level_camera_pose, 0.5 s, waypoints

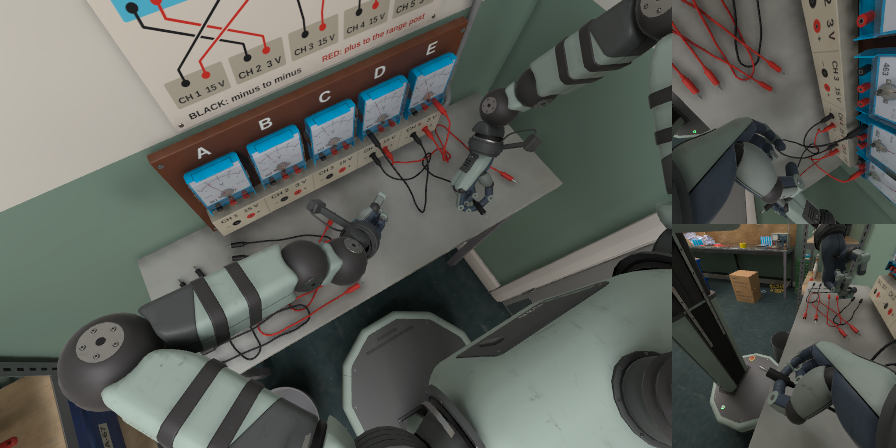R 292 662 301, 43 71 -56, -89 23 -39, 0, tips 15 31 89, 15 49 91, 5 38 53, -9 36 47. L 83 596 293, 53 6 84, 7 -100 2, 11, tips 14 -23 90, 15 -56 91, 5 -36 63, -9 -34 55. Base. Camera 762, -1 93 38, 100 1 0
R573666325543571444411523461000t500500500i500500500m500500500r500500500 L521649323553506584507400502011t500500500i500500500m500500500r500500500 B500500500

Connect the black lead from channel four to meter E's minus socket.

R571657328526563426410544506000t501506497i501493497m500500499r500501499
